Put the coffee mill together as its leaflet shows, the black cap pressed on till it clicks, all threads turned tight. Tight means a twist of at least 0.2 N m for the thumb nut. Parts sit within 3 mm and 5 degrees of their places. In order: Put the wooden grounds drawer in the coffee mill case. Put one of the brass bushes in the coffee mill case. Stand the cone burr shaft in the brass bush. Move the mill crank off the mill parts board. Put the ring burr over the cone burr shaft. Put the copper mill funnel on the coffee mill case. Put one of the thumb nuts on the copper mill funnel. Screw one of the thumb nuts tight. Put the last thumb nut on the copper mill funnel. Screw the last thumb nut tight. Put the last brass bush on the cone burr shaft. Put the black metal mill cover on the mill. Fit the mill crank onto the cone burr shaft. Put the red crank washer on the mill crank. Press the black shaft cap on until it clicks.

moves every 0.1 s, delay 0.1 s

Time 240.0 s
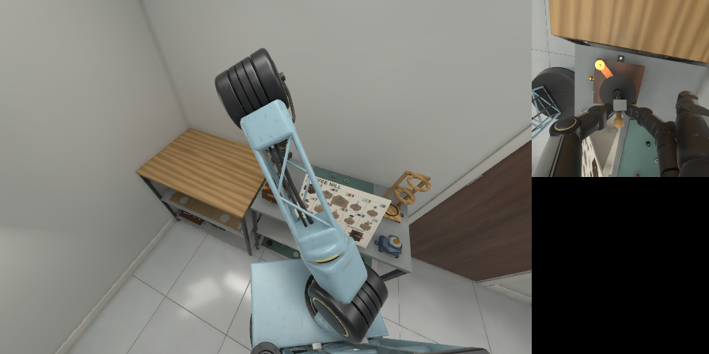C550 R520687423502600503530496595015t500479675i530603674m500517677r470594677e496539339

Rt500514494m500478490
Rt500513495m500479491
hold
Rm500480491
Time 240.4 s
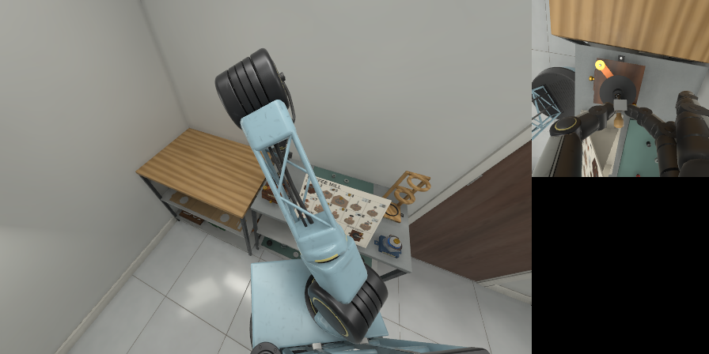C550 R520687423502600503530496595014t500479675i530603674m500516677r470594677e496539339

hold
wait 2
R502499500
R503496500
R506492500
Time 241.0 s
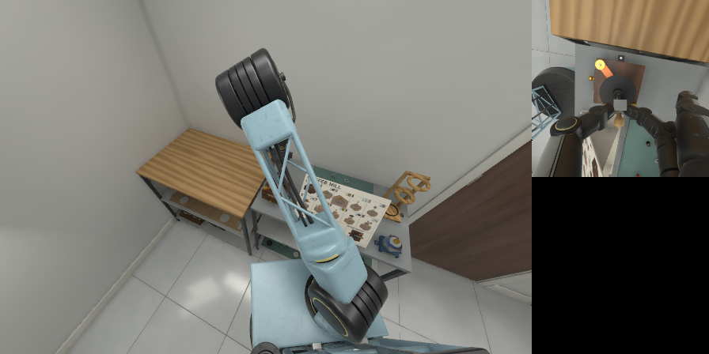C550 R520687423502600503530496595012t500480674i530603674m500516676r470594677e496539339

R508488499
R511484499
R513482501m500481492e505491493
R515480502m500480492e505492494
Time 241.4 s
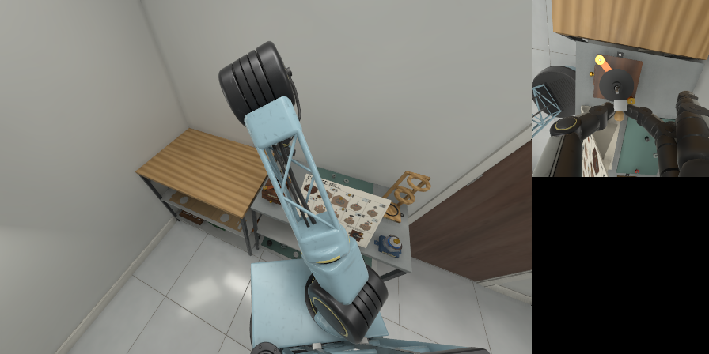C550 R524682423502600503530496595014t500480675i530603674m500517677r470594677e499536337

R515479504500500500500t500513495m500479491
R518478508
R520480512
R522489518
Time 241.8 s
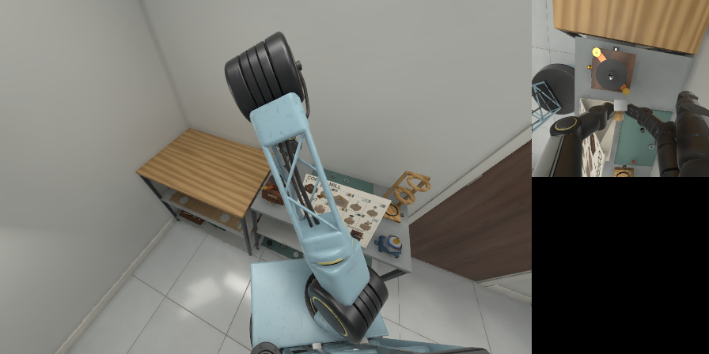C550 R531673426501600504530496595015t500479675i530603674m500518677r470594677e502533335

R523497525
R523504530
R522507532
R521511530e508521527
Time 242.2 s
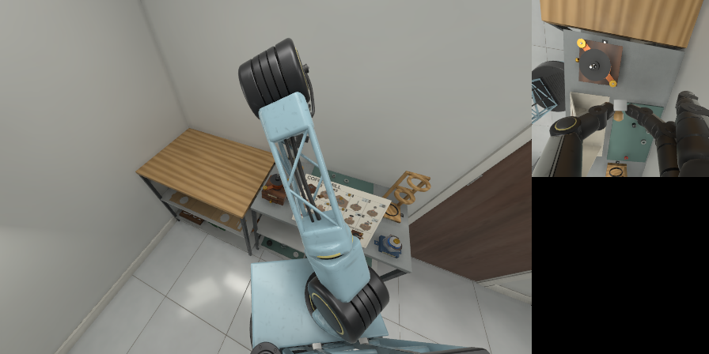C550 R541672436502600503530497595016t500479675i530603674m500518677r470594677e507536343

R521514530e508523527
R519519529e509524527
R518522527e510524526
R516525525
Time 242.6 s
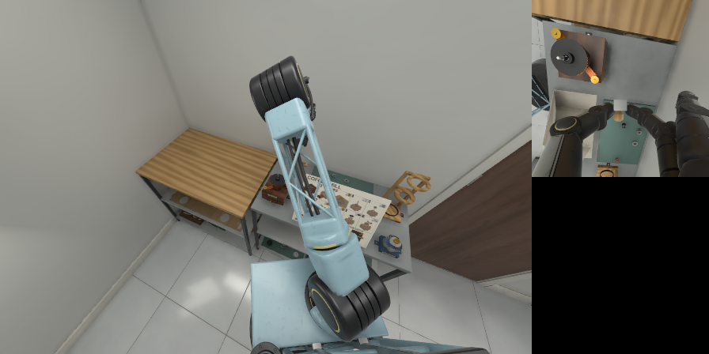C550 R549679449502600503530497595016t500479675i530603674m500518677r470594677e511547355

R514528523
R511531519
R508533514
R505533508
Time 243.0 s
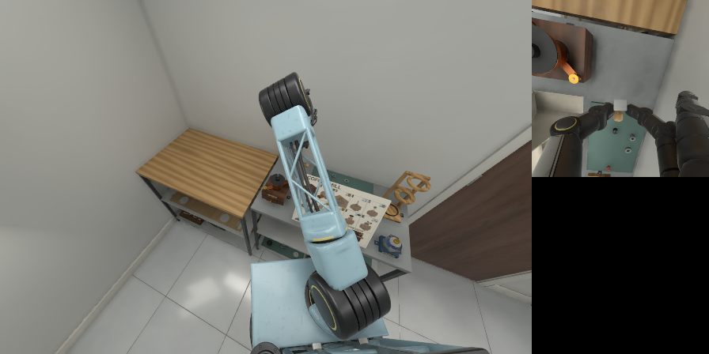C550 R554692458502600502530497595016t500479675i530603674m500518677r470594677e515558366

R502533503e501519512
R501531501e499517509
R500528500e500515508
R500521499e500511506
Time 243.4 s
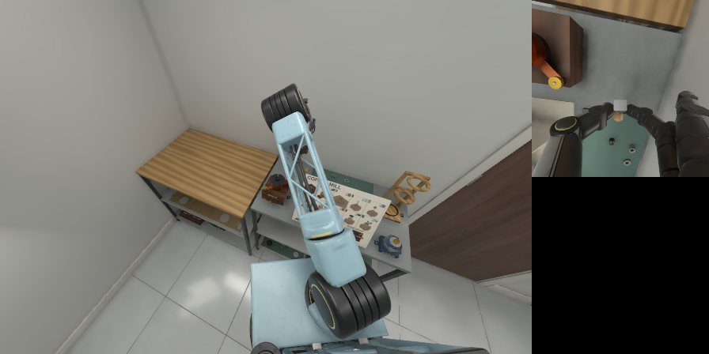C550 R556705460502600503530497595016t500479675i530603674m500518677r470594677e516567372

R499514499
R499506500
R500502500
hold
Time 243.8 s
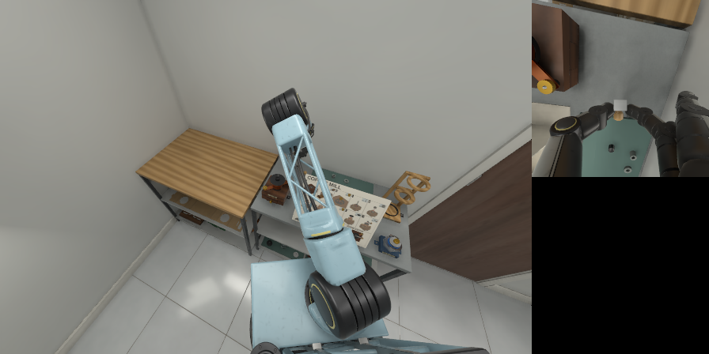C550 R555711460502600503530496595016t500479675i530603674m500518677r470594677e517571374

hold
hold
hold
hold
R502501499
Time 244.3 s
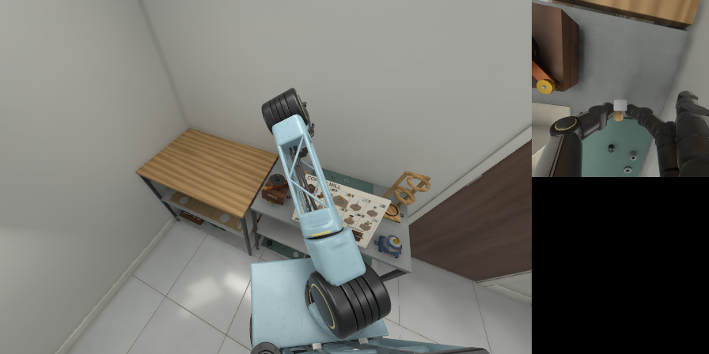C550 R555711460502600503530496595016t500479675i530603674m500518677r470594677e516571374

R505504497
R511508495
R516512493
R515514493
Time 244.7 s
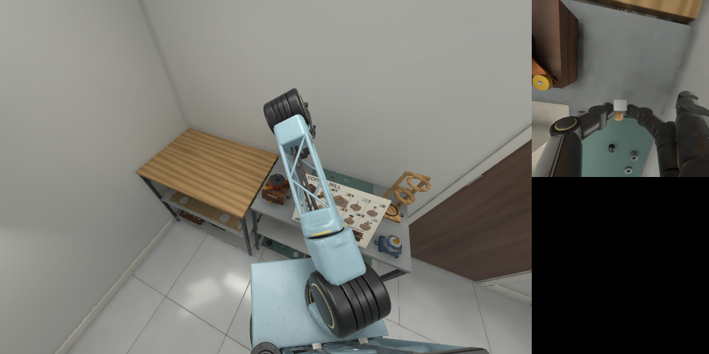C550 R559714459502600503530496595016t500479675i530603674m500518677r470594677e518572375

R509515495
R499514499
R491512502
R485512504
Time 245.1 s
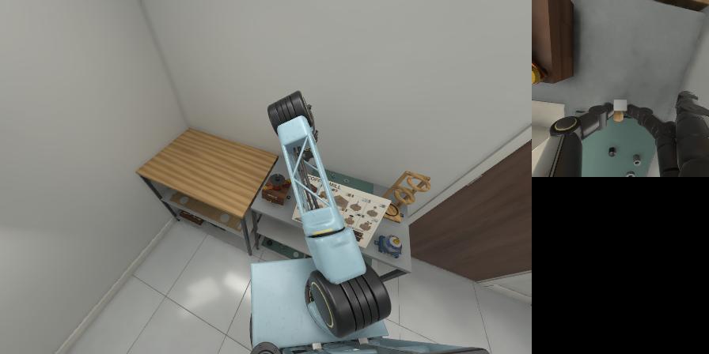C550 R561720457501600503530496595016t500479675i530603674m500518677r470594677e521574377

R483515505
R483518505
R484518505
R485519504501500500500e491517504
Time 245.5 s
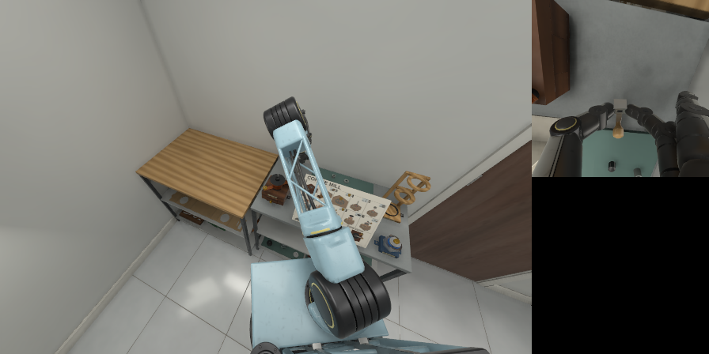C550 R554727459502600503530497595016t500479675i530603674m500518677r470594677e517579378

R487520504
R491521502
R494517502
R497513501
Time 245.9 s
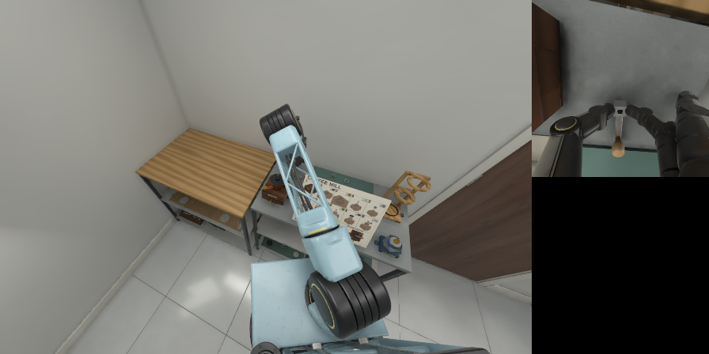C550 R549735461502600503530496595015t500479675i530603674m500518677r470594677e514586380

R498509501
R499505500
hold
hold
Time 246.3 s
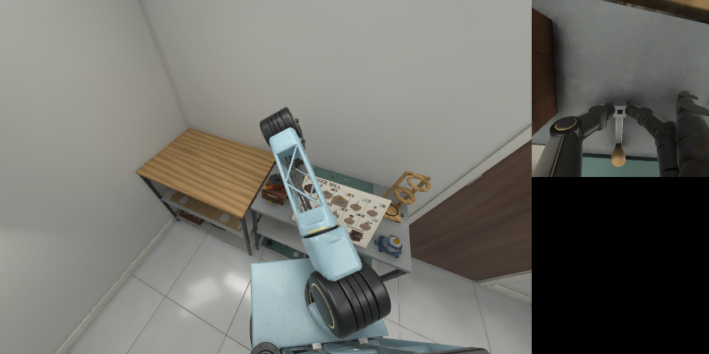C550 R548738461502600504530496595015t500479675i530603674m500518677r470594677e514589381

R500500500
hold
Rt500513496
Rt500509497i500504498m500484494
Rt500503499i500502499m500494498
Rt500500499i500499500m500501500
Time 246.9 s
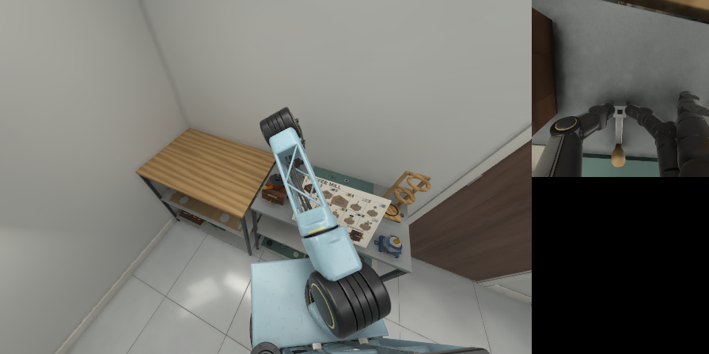C550 R548738461502600504530496595016t500479675i530604673m500518677r470594677e514589381

Rt500500499i500498501
Rt500500499
Rt500499500m500500499
Rt500497500i500503498m500503499r500504498
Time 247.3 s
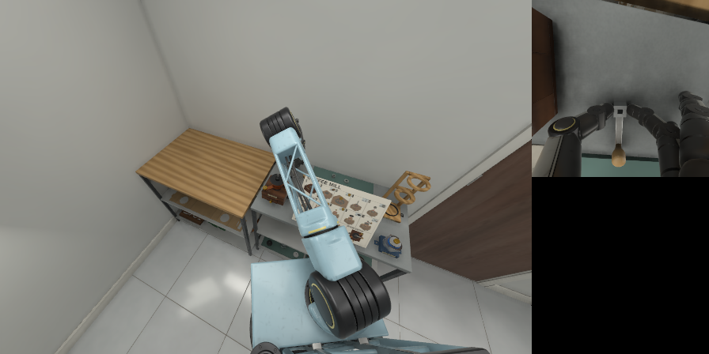C550 R548738461502600504530496595020t500477675i530603673m500520678r470594677e514589381

Rt500492501i500509494m500508500r500513493
Rt500491501i500514490m500509501r500518490
Rt500495501i500514490m500506501r500519488
Ri500513490r500516489
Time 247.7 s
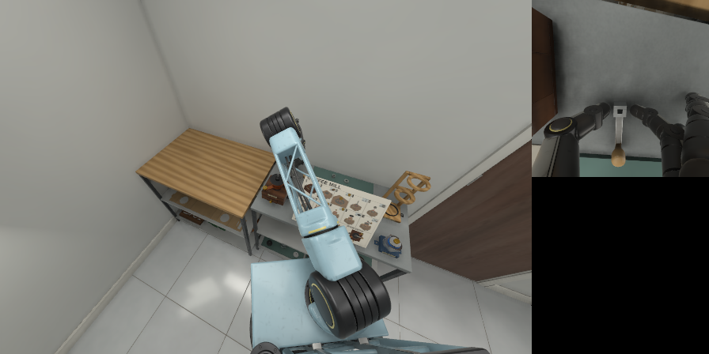C550 R548738461502600504530496595034t500470676i530613667m500527678r470609669e514589381

Ri500509493r500512491
Rr500508494
Ri500502498
Ri500502498
Rr500502498
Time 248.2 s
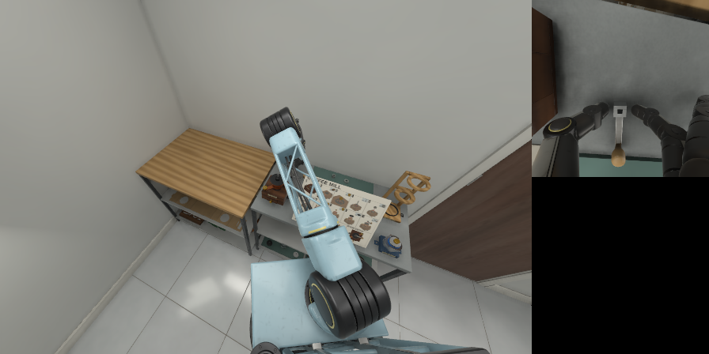C550 R548738461502600504530496595036t500469676i530622659m500528678r470622659e514589381

Ri500503497
Rr500503497
R502502500500499500500i500504497
R503503499i500504496
R503502499500499501500i500502498
hold
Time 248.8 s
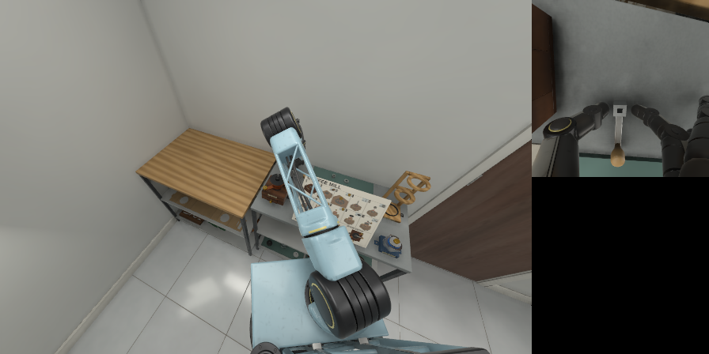C550 R549739461502600504529496596035t500470676i530624657m500528678r470622659e515590381

R501502500
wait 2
Rt500504500m500497500r500502498
Rt500505500m500495500
Rt500505500m500495500
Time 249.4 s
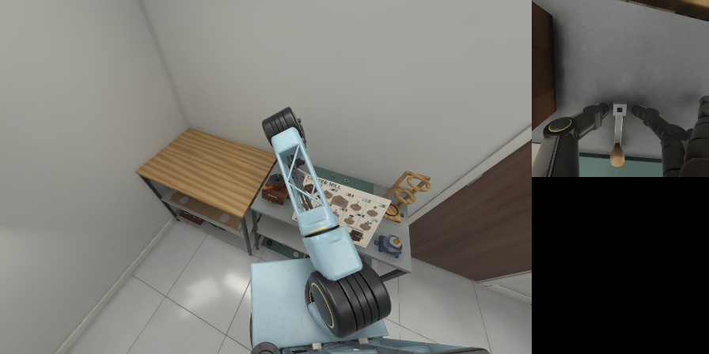C550 R549739461501600503528496596035t500470676i530625657m500528678r470622659e516589381

Rt500505500m500495500r500503497
Rt500505500m500495500
Rt500505500m500495500
Rt500505500m500495500
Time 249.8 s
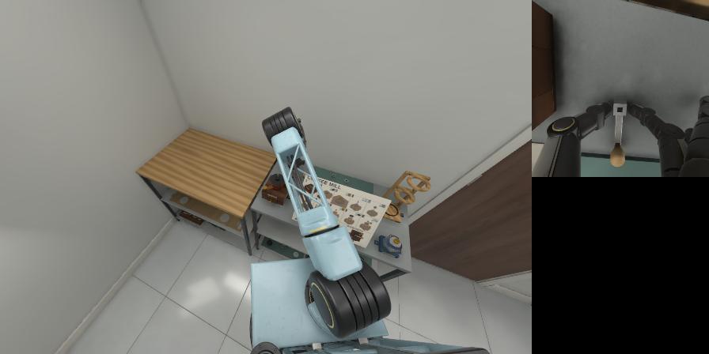C550 R549739461501600503528496596024t500475676i530625657m500522678r470621660e516590381

Rt500505500m500495500
Rt500504499i500499501m500493498
Rt500511495i500494505m500482492r500500499
Rt500519492i500493506m500471486r500496503
Rt500520491i500492506m500470485r500494505
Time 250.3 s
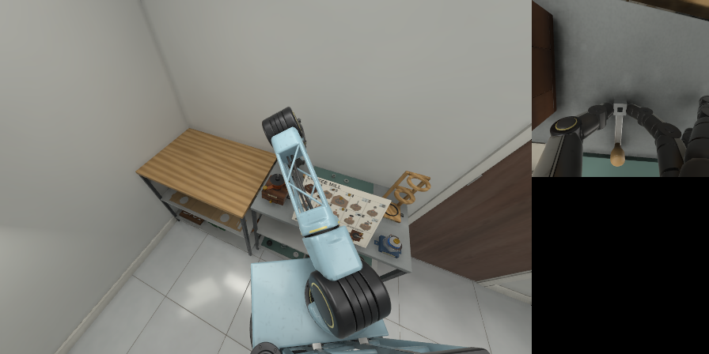C550 R549739461501600503528496596017t500478676i530623658m500518678r470620661e516589381

Rt500520492i500492506m500470485r500495504
Ri500492506r500496503
Ri500492505r500496502
Ri500492505r500497502
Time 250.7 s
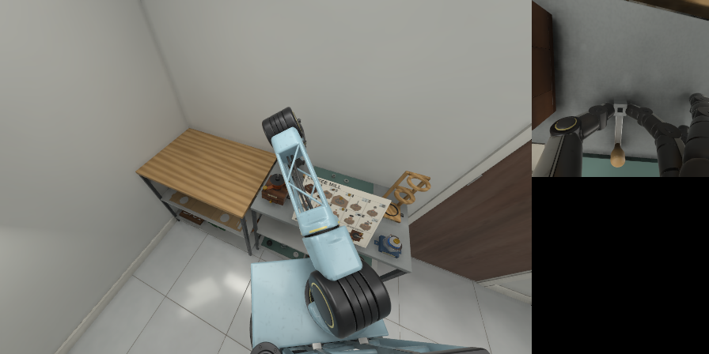C550 R549739461501600504528496596015t500479675i530613666m500518678r470612668e516590381

Ri500492505r500498501
Ri500492505r500495503
R499499500i500492505r500495503
R499497500i500494503r500495503
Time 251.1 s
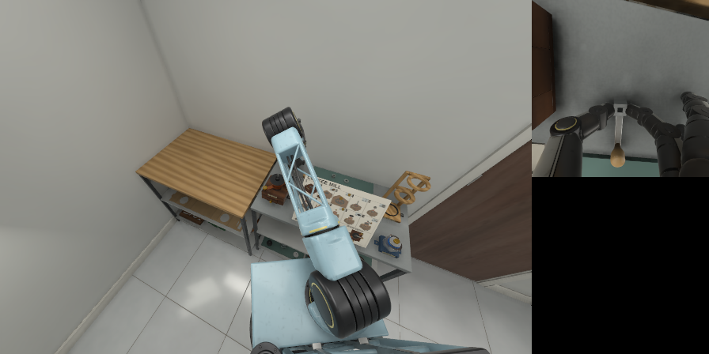C550 R549739461501600504528496596015t500479675i530604672m500518678r470607670e516590381

R500494500
R500493500
R500494500i500498501m500469485r500498501
hold
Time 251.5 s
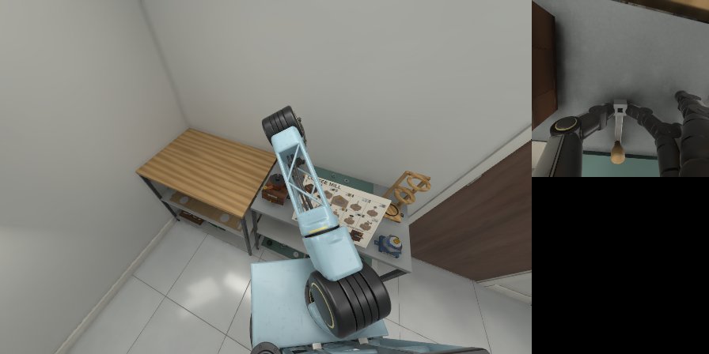C550 R549737461501600504528496596015t500479675i530597675m500518678r470603673e516588381

R500498500
Ri500498500r500498501
hold
hold
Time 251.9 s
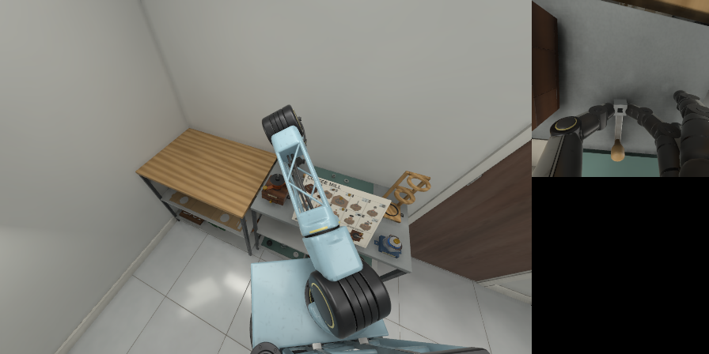C550 R549736461501600504528496596015t500479675i530595676m500518678r470601674e516587381

R500500500
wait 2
R500501500
R500502500
R500504500
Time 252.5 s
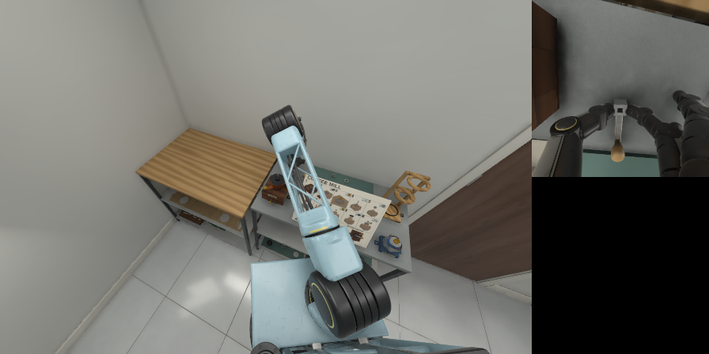C550 R549737461501600504528496596015t500479675i530594676m500518678r470600674e516587381

R500505500
R500505500
R500503500
hold
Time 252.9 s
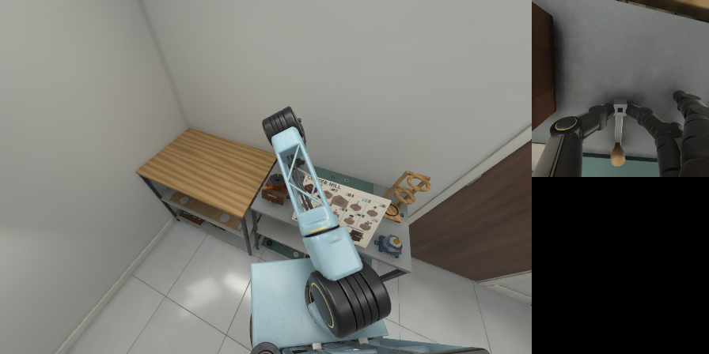C550 R549739461501600504528496596015t500479675i530594676m500518678r470600674e516589381

R500500499
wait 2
R500500500t500515495m500476490r500499500
Rt500505498m500492497
Rt500499500m500501500r500501500
Rr500501500
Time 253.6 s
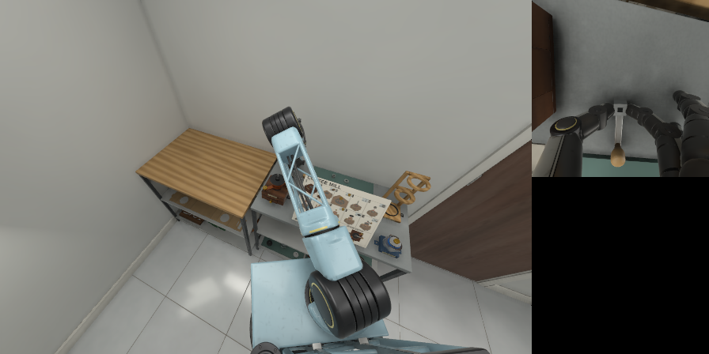C550 R549739461501600504528496596017t500478675i530594676m500519678r470599675e516589381

Rt500499500
Rt500499500m500500499
Rt500497500i500502499m500502500r500501499
Rt500492500i500511495m500508500r500509494
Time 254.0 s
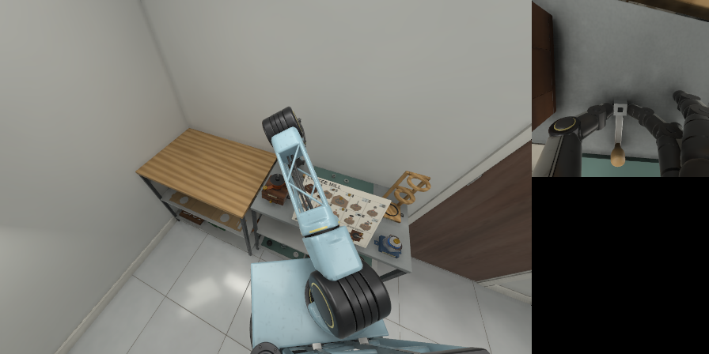C550 R549739461501600504528496596020t500477675i530594676m500521678r470600675e516589381

Rt500491500i500516491m500508500r500514491
Rt500491500i500520488m500505500r500516490
Rt500493500i500519488r500515489
Rt500495500i500514490r500511491
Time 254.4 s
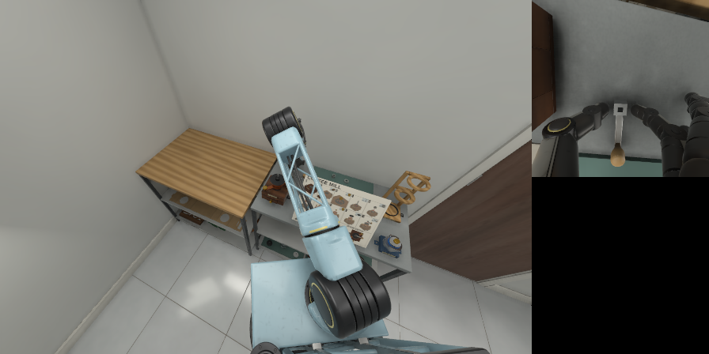C550 R549739461501600504528496596036t500469675i530613666m500528678r470615665e516589381

Rt500497501i500508494
Ri500504497
Rt500499501i500502498r500502498
Rt500500501
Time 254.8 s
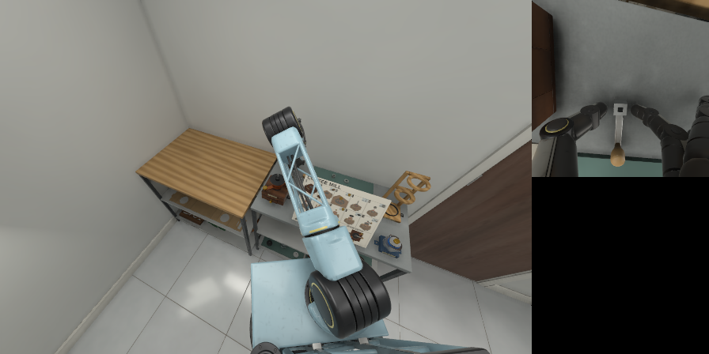C550 R549739461501600504528496596038t500466676i530624657m500528678r470623658e516589381

hold
Rt500501500i500504497
R500498500t500501500i500503497
R500495500t500502500i500503497
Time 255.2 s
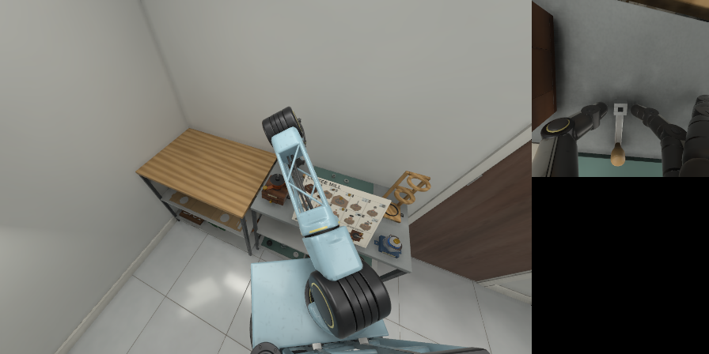C550 R549739461501600504528496596038t500466676i530623659m500528678r470624657e516589381

R500489500501504499500t500503500
R500484500501510499500t500503500
R499486500501518499500e483496493
R500492500502525498500e478504494
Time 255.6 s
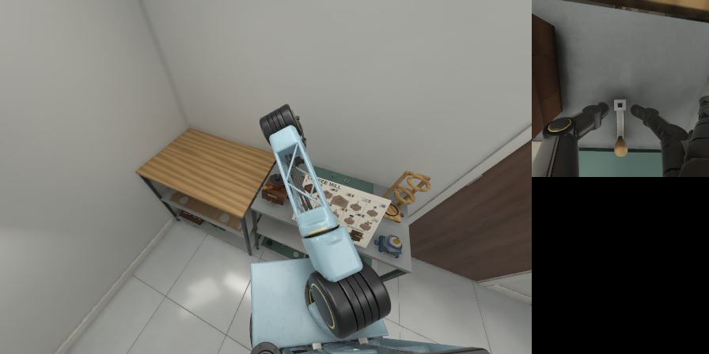C550 R549734461502600505538495592035t500469676i530624657m500528678r470624657e514586380

R499496500502529498500t500501500e475507493
R499495500502530498500
R500496500502530498500
R499498500502526497500
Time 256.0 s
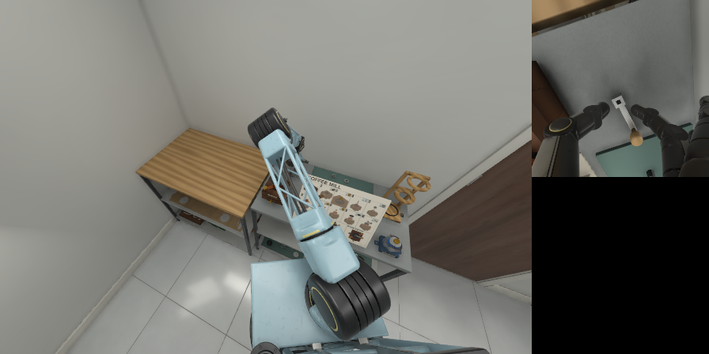C550 R548731461507600506573491568034t500470676i530624657m500528678r470624657e505588377

R499500500502508498500
R499499500502489498500
R501499499502476498500
R500501499502471499500e513484500
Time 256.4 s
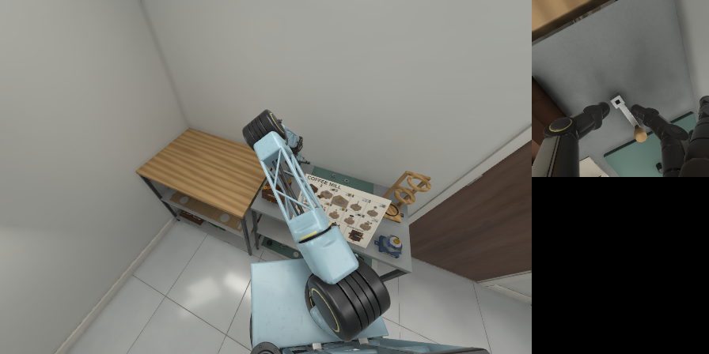C550 R548731461510599509575487564034t500470676i530624657m500528678r470624657e501589375

R500502499501471499500
R500501500501472499500
R501501500501477499500
R501500500501483500500
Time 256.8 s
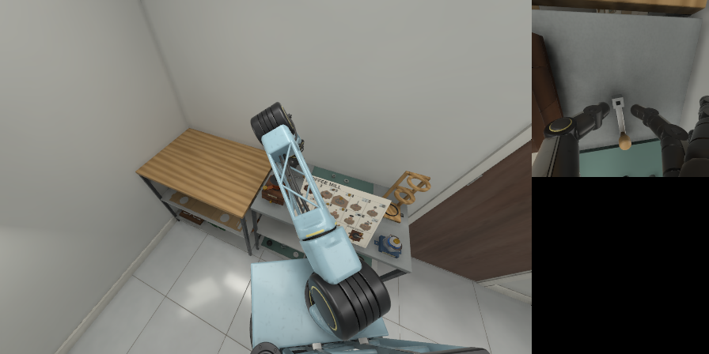C550 R548732461507599514542484589034t500470676i530624657m500528678r470624657e508583376

R500501499501489500500
R500500500501494500500
R500500499500497500500
hold
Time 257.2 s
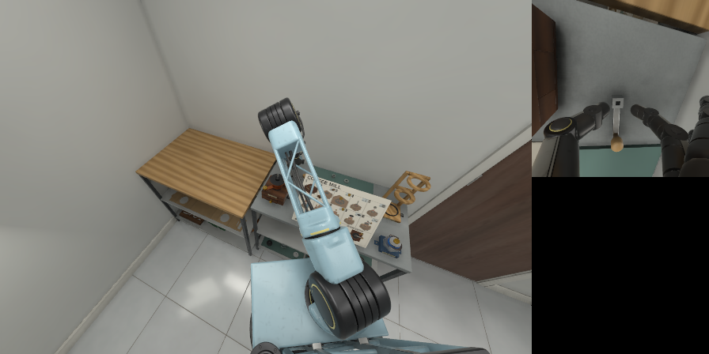C550 R548732461505599516528483595034t500470676i530624657m500528678r470624657e513580377

hold
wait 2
R500500500500502500500
R500499500500506500500
R500499500500512500500
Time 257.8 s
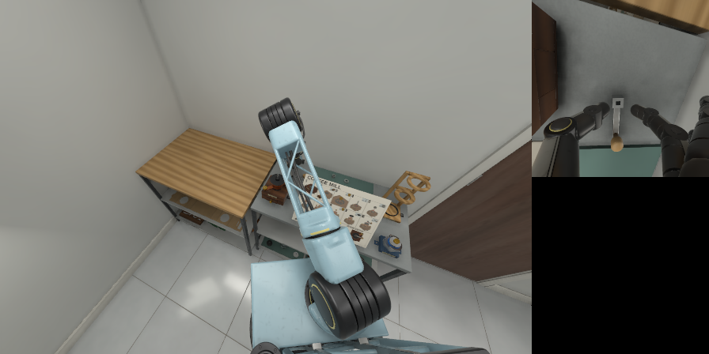C550 R548732461505599516528483594034t500470676i530624657m500528678r470624657e513580377

R500500500500519500500
R500500501500525500500
R499500501500529500500
R499500501500531500500
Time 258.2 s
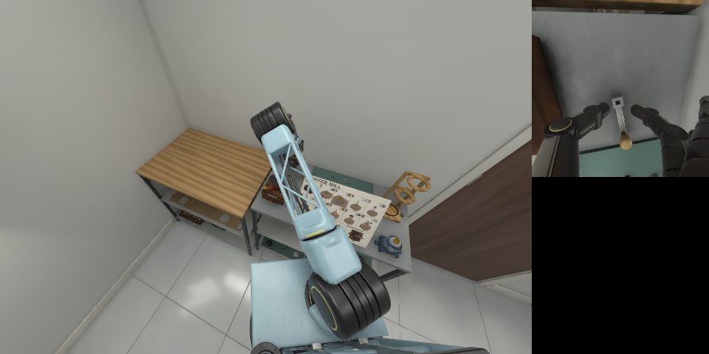C550 R549732461509599514552483584034t500470676i530624657m500528678r470624657e506584376

R500500501500532500500e473523495
R500500501500532500500
R500500501500532500500
R500500500500531500500
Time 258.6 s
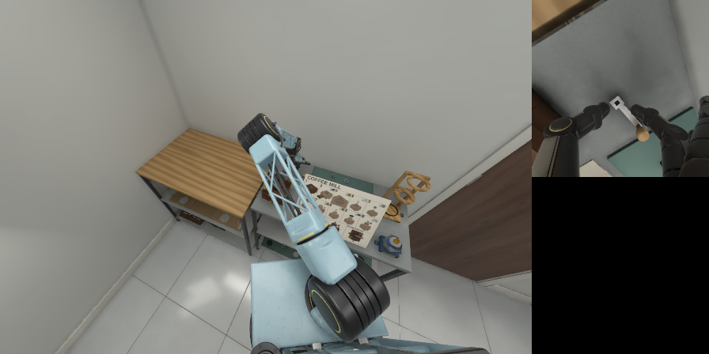C550 R548732461514599508585484550034t500470676i530624657m500528678r470624657e496593374

R501501501499531500500
R500501501499531500500e491525501
R500501501500530500500
R500501500500526500500
